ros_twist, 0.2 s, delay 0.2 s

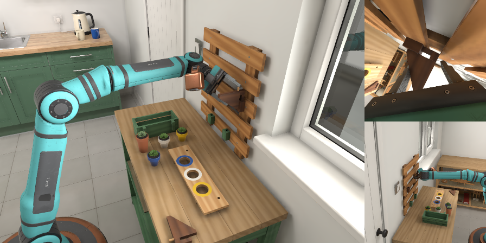R 844 -250 326, 12 -95 -29, 59 -17 79, 76. Base. Camera 154 -843 767, 51 67 -54, 80 -61 0

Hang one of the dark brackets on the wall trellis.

twist: {linear: {x: -0.001, y: -0.001, z: -0.023}, angular: {x: 0.00, y: 0.00, z: 0.00}}
gripper: {position: 0.066}
cmd_vel: {linear: {x: 0.000, y: 0.000}, angular: {z: 0.00}}
